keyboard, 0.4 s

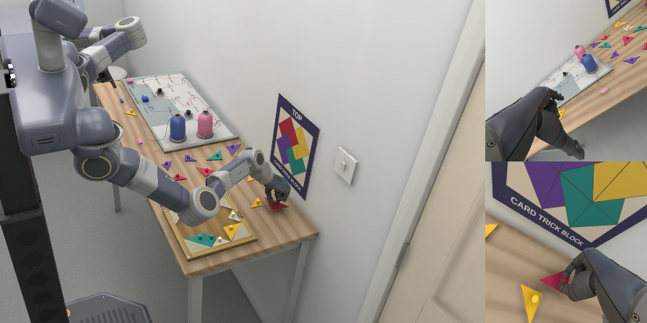R 196 1056 1247, 0 100 0, 96 0 29, 1, tips 15 35 124, 16 58 125, 7 44 67, -10 41 60, -21 40 54. L -504 873 1666, 0 100 0, -89 0 -45, 72, tips 15 12 123, 15 -106 124, 6 -44 74, -10 -40 66, -22 -39 60. Base. Camera 1094, 4 58 81, 100 -8 0

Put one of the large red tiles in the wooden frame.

R> a63 r35 s10 q3 x1 L> x1
